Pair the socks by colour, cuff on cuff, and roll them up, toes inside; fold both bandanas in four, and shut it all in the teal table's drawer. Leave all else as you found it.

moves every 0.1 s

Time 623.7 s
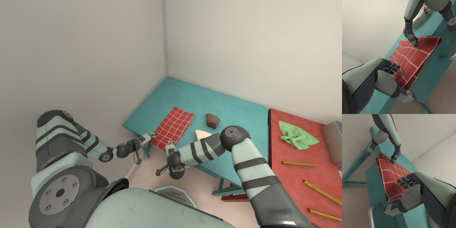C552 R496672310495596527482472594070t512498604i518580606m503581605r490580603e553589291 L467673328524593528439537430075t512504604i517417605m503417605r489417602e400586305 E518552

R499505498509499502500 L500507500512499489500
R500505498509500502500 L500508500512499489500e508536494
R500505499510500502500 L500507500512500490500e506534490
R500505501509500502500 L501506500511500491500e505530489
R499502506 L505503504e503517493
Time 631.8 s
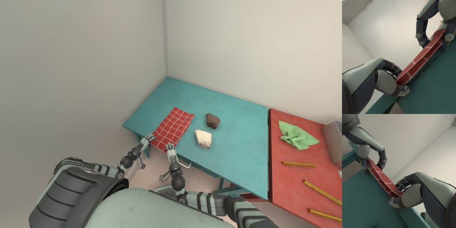C552 R496677316484565574487424564027t514520604i517559605m503559605r490556602e563643245 L470677333555554564465584459033t513488605i517443605m504442604r489444603e400623276 E518552

Rt499501500 L499497496499500501500t501485498i500503500m500500501
R501500498i500499500 L498497494t501486498i500502499m500499500
R500500497500501499500t498500500 L497498494t501487498
R500500497m500500501 L498498495499500502500t500488499i500501500m500499500r500501500
R500497499498500500500r500497500 L499496498497500504500t500494499
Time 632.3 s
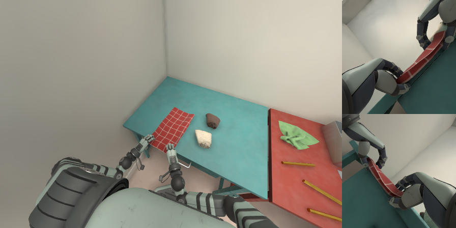C552 R496677316486565574487424564027t513520604i517559605m503559605r490556603e563643246 L469676332554555564464584458025t513481604i517445604m504441604r489445602e399622276 E518552

R500494500496500500500 L501493500494500506500t499497500i500499501
R500492501495500499500i500499500m500499500 L502490501491500507500t499502500i500496500m500499500r500494500
R500491501494500499500 L503489501490501508500t499503500i500496500
R501493500496500499500 L502493500494501506500
Ri500501500m500501500r500502500
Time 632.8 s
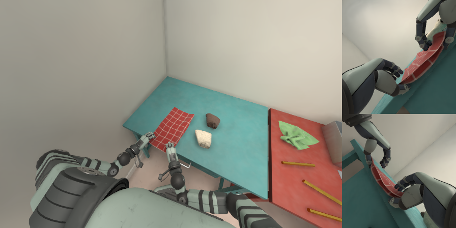C552 R495673316486572568486431571026t513519604i517558605m503558605r490553603e566641247 L469672332547569555455573448030t513482604i518440605m504440605r489440602e393611280 E518552

Rt500497500i500504500m500504500r500509500
Rt500496500 Lt500499500
Rt500499500i500499500m500498500r500497500 L501499499i500501500r500501500
R500498498i500495500m500495500r500494499 L501497500499500501500t500495500i500504500m500504500r500505500
R501496496499500500500t500501500i500495500 L501495500498500502500
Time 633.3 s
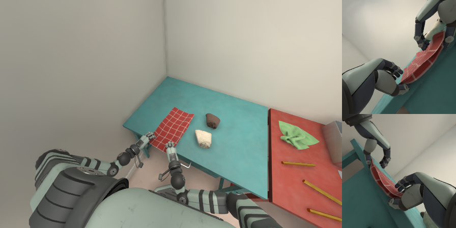C552 R495673316487572568486431571029t513517604i517559605m503559605r490556603e566641247 L469672332547570555455572447028t513482604i517441605m504440605r489441602e392610280 E518552

R501497496498500500500i500495500m500495500r500495500 L501496499498500502500t500501500i500504500r500505500
R501499497i500495500m500495500r500495500 L500498499t500501500i500504500m500504500r500505500
R501499497499500500500i500495500m500495500 L500499499498500501500i500504500m500504500r500505500
R501500497498500500500i500495500m500494500r500494500 L500500498498500502500i500504500r500505500
R501500497i500495500m500494500r500495500 L499500497498500502500i500505500m500504500r500505500
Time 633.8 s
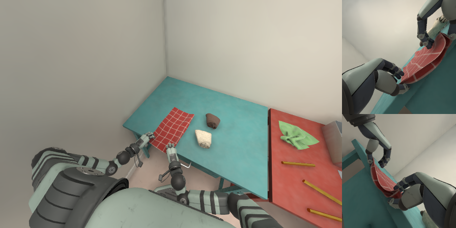C552 R496673315487574566486433573021t513518604i517551605m503551606r490549602e567641247 L469671332544573552453568445022t513481604i517447605m504447605r489449602e391608280 E518552

R501500497499500500500i500495500m500494500r500495500 L499500497i500505500m500504500r500505500
R501500497499500499500i500495500m500494500r500494500 L500500498499500501500i500505500m500504500r500505500
R501499497499500499500i500494500m500494500r500495500 L500500498498500502500i500505500m500504500r500505500
R501498498498500500500i500494500m500494500r500494500 L500499498498500502500i500505500m500504500r500505500
R500498499i500494499m500494499 Li500505500m500504500r500505500
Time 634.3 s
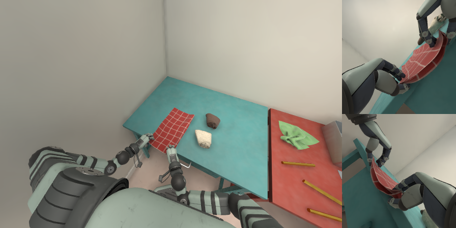C552 R496673314487576564485435575013t513518604i518544606m503542606r489541603e567641247 L468672331542576550451565442016t513481604i518454606m504452605r489456602e390606281 E518552

Rt500503500m500497499 L500498499499500501500i500505499m500504500r500505500
Rt500510499i500495499m500498499 Li500506499m500504500r500505500
R501499499500500500500t501517497i499493497m501496498 L500499499m500504500r500503500
Rt502520495i499491496m501495498 Li500503499m500504500
Lm500504500
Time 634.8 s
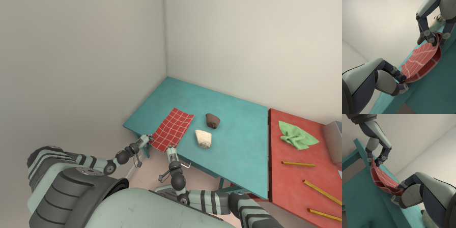C552 R496672314487577563485436575000t513526604i517538604m504538605r489539603e567641248 L468672331542577549450564442009t513481604i518461604m504458605r489462602e390605281 E518552

Ri499492496m500495498 Lt500495500i500498501m500501500
Rt501516495i498491496 Lt500490499i499500500
Lt500495500i500498501m500501500
Lt500495500i500502499m500503500
Rt501517495 Lt500495500
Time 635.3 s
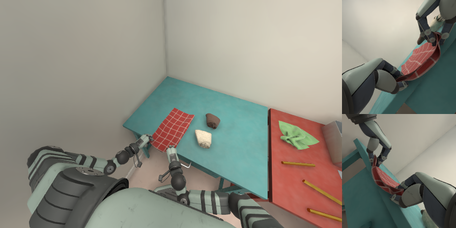C552 R496672314487577563485436575000t513527604i517538604m503538605r489539603e567641248 L468672331542577549450564442001t513475604i517461604m504461605r489462602e390606281 E518552

Lt500494500
Lt500493500
Lt500493500
Lt500495499i500501500
Lt501489497i499503499m500503498
Lt501483494i499508497m500505497
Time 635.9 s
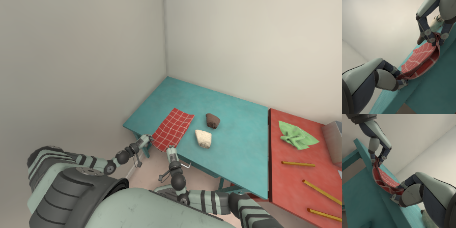C552 R496672314487577563485436575000t513527604i517538604m503538605r489539603e567641248 L468672331542577549450564442000t513472605i518459605m503461606r489462602e390606281 E518552

Lt502479492i499510496m501506497
hold
Lt502479492i498510496
hold
hold
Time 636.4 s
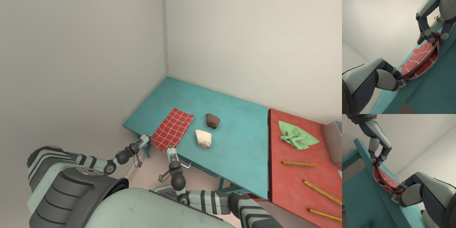C552 R496672314487577563485436575000t513527604i517538604m503538605r489539603e567641248 L468672331542577549450564442000t512471605i515459605m505462606r489462602e390606281 E518552

hold
hold
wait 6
Re500498504
Re499494513
R500500500e498491519
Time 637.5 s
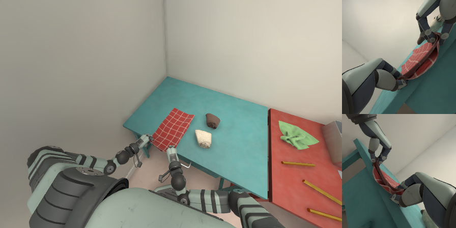C552 R496672314487577563485436575000t513527604i517538604m503538605r489539603e567640250 L468672331542577549450564442000t512471605i514459605m505462606r489462602e390606281 E518552

Re497491520
R500498499e498491518 L501499500
R501495500497500502500e503493511 L501495501497500502500
R502491501494500504500e509495504 L502490501494500504500
R503489501493500505500e512494503 L502488501493500504500
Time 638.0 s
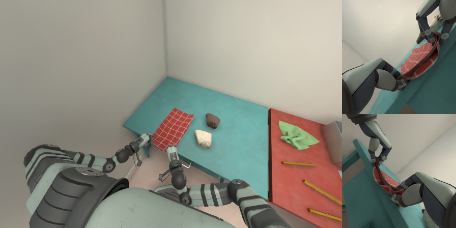C552 R496671314486578560486438577000t513527604i517538604m503538605r489539603e569636257 L468670332540579546449561439000t512471605i514459605m505462606r489462602e389602281 E518552

R503488501493500504500e511493505 L502488501494501504500
R503488502493500504500 L501488501494501504500
R503489502494500504500 L501489502493500504500
R503489502494500505500 L502489502493500504500
R503488501493500505500e512488510 L502488501493501505500
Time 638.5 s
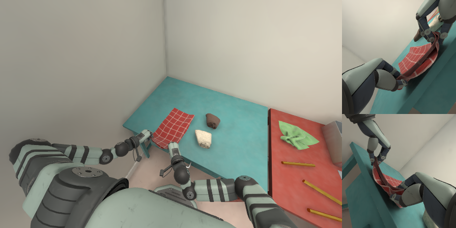C552 R497666315480584550491447585000t513527604i517538604m503538605r489539603e574632260 L469665333534587535445549432000t512471605i514459605m505461606r489462602e386594283 E518552

R503485501492500505500 L502485501492501506500
R502484501491499505500 L502483502492500506500
R502483501491499506500 L502483501492500506500
R502483501491500506500 L502483501491501506500
R501483500490500506500e515501489 L502483502491501506500
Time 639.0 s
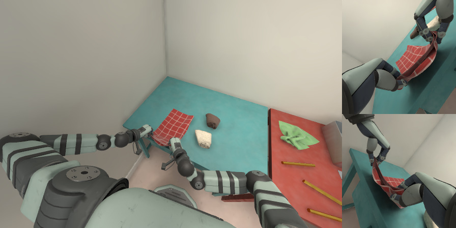C552 R498657316470589535496463593000t513527604i517538604m503537605r489538603e583625263 L469656334524595519440530426000t511471605i514459605m505461606r489462602e384584283 E518552

R501483500490500506500e511510479 L502483502491501506500
R502484500491499506500e501519473 L501484501491500506500
R502485500491499505500e487527469 L501485501492500506500
R502486499492499505500e470533468 L501486501492501506500
R502485500492499505500 L501485502492501506500
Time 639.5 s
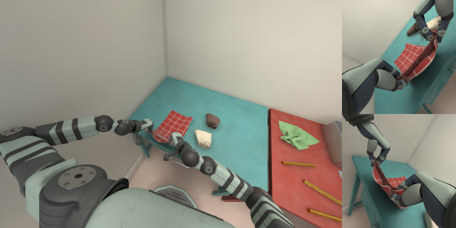C552 R498648317460589520499478598000t513528604i517538604m503537605r489538603e579636249 L470647335514599503438511422000t511471605i514459605m505461606r489462602e386582287 E518552

R502488500493500504500 L500488502493500505500
R503492500494500503500 L500490501494500504500
R501492500495499503500e462504504 L501492501496500504500
R500492499495499503500e495487531 L501492501496500504500
R501489500496499502500i499490495e530470554 L502491501495500504500
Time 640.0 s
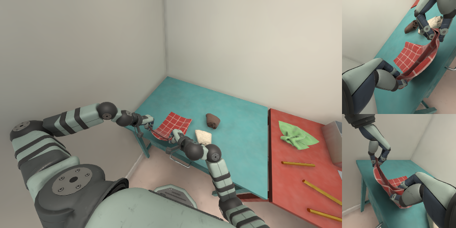C552 R498642317453588510500488599000t513528604i517538604m503537605r489538603e560642248 L470642336507599492438498422000t511471605i514459605m505461606r489462602e391583294 E518552

R505490501494500502500e550454560 L502490502495500504500
R507492501492501503500e539457545 L501489502495500504500
R505490500492501503500e521467530 L501488501494500505500
R502486499491500504500e517468526 L500486501492500505500
R502487499492499504500e515472519 L500487501493500505500e514492516
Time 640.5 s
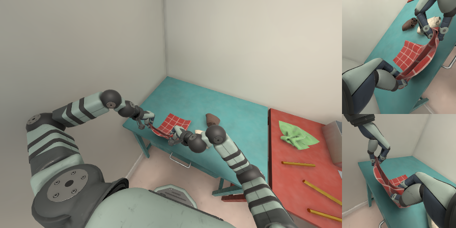C552 R499636318448585500501501600000t513528604i517540605m503537605r489538603e576622270 L471636337500598480438484423000t512471605i514459605m505461606r489462602e396583302 E518552

R502493499e509485509 L500493501
L500497500
R501499497500500500500
hold
hold
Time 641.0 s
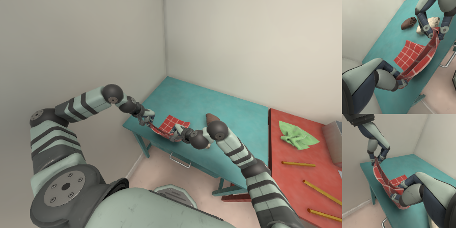C552 R499634318446584497501505600000t513529604i517540605m503538605r489538603e578618273 L471634337498597477439480423000t512471605i514459605m505461606r489462602e398581304 E518552

hold
hold
hold
hold
B507498500
B519495500
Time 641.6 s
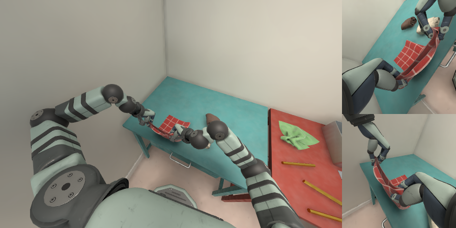C552 R500634318446584497501504600000t513529604i517540605m503538605r489538603e579618273 L471634337498597477439480423000t512471605i514459605m505461606r489462602e399581305 E518552

B529492500
B531491500
B524493500
B511497500
hold
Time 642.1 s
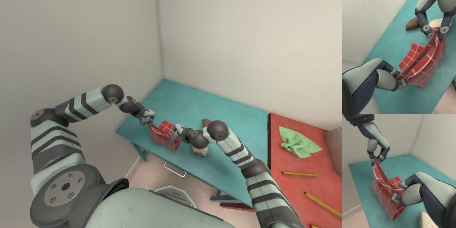C553 R498635317446584496501505600000t513529604i517540605m503538605r489538603e576617269 L470634335497597476439479424000t512471605i514459605m505461606r489462602e396581300 E518552

hold
hold
hold
hold
hold
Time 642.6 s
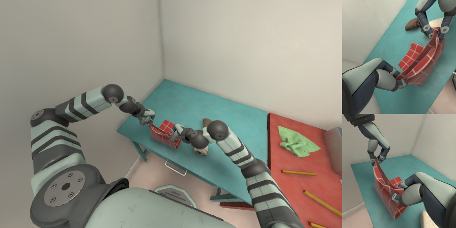C552 R500634318446584497501504600000t513529604i517540605m503537605r489538603e579618273 L471634337498597477439480423000t512471605i514459605m505461606r489462602e399581304 E518552

hold
hold
hold
R501499499500500500500 L501499499
hold
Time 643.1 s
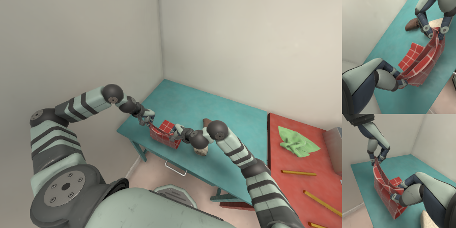C552 R499634318446584497501505600000t513529604i517540605m503537605r489538603e578617273 L471634337498597477439480423000t512471605i514459605m505461606r489462602e399581304 E518552

hold
hold
hold
R504507504498499502500e508501495 L504507504497500502500
R508514510495499504500e515500492 L508515510494500504500e517501516
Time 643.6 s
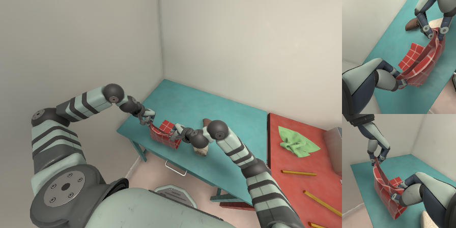C552 R499634318446584496501505600000t513529604i517540605m503537605r489538603e580617272 L471634337497597476439480423000t512471605i514459605m505461606r489462602e400582306 E518552

R511517513493500504500e516498493 L511517513493500505500e521497518
R511516513493500504500e515496495 L510516513494500505500e521497517
R509516512494499505500e513494497 L509516512494500504500e522498516
R509516512494499505500e511494498 L508516511493500504500e523497516
R509516512494500504500e506497498 L509515512493500504500e526496516
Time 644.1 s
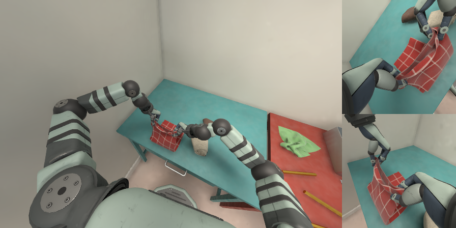C552 R504644326439577484499520598000t513529604i517540605m503537605r489538603e586615270 L476644344489592462442463428000t512471605i514459605m505461606r489462602e412580314 E518552

R510516512494500504500 L509516512494500505500e528495516
R511517513493500505500 L510517513493500505500e532495516
R511517513492500506500 L510517514492500505500e537495517
R510517513492500506500 L510516514492500506500e541497514
R510517514492500505500 L509517514492500506500e546498514
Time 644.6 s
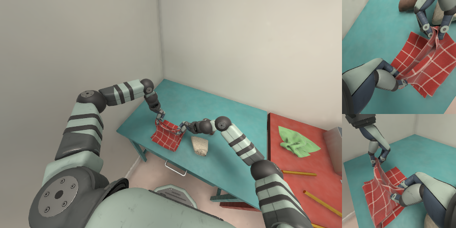C552 R509654333432568473497533594000t513529604i517540605m503537605r489538603e585615270 L481653351480584449446447435000t512471605i514459605m505461606r489462602e430577322 E518552

R510517514492500505500 L509517514491500506500e553499510
R510517513492500505500 L509517514492500505500e557504508
R509515511493500505500 L507514512493500505500e558509502
R507512509494500504500 L504515508493499505500e561515496
R506510508495500503500 L504511508495499504500e563521489
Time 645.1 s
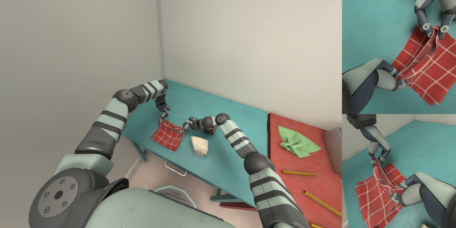C552 R513662340426557464493547588000t513529604i517540605m503537605r489538603e579612275 L485663358473572436451432445000t512471605i514459605m505461606r489462602e459580324 E518552

R504506504497500502500 L504502507e542516490
hold
L498498498
hold
hold
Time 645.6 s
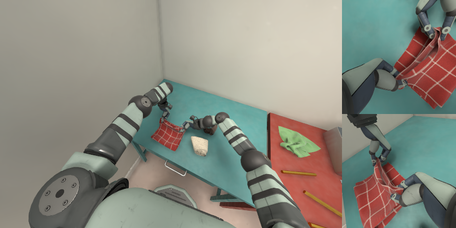C552 R514664342425555463492549587000t513529604i517540605m503537605r489538603e577611277 L487663360472571435452431445000t512471605i514459605m505461606r489462602e470584322 E518552

hold
R501499498
hold
hold
hold
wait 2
